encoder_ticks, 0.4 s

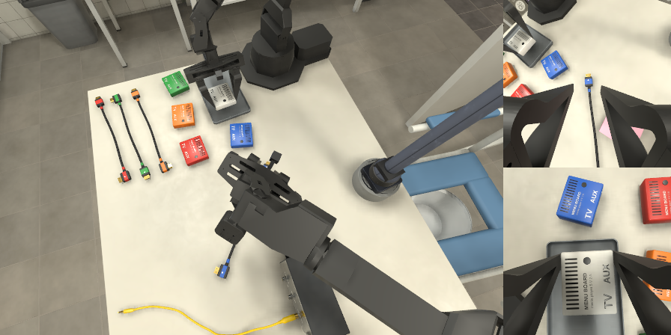R joints 6 -16 147 34 51 74, 259 -359 51, 0 44 -90, 100 0 0, 59. L joints 60 41 54 36 72 84, 258 -96 127, -36 -49 -80, -57 79 -23, 33. Camera 361 84 623, -15 -37 -92, -92 40 -1
2117,1867,3724,2438,2629,2885,59,2728,2512,2666,2456,2868,3000,33

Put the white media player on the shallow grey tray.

2103,1881,3728,2448,2618,2870,54,2728,2512,2666,2456,2868,3000,33
